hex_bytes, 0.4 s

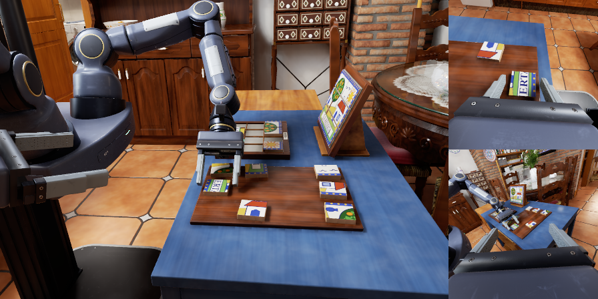R -204 193 418, 72 23 65, 64 14 -76, 110. L -35 402 710, -11 64 -76, -99 0 15, 74. Base. Camera 435, -2 41 91, 100 5 0

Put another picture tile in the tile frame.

8008008008008008000007FE7F77FC800800800952800800800
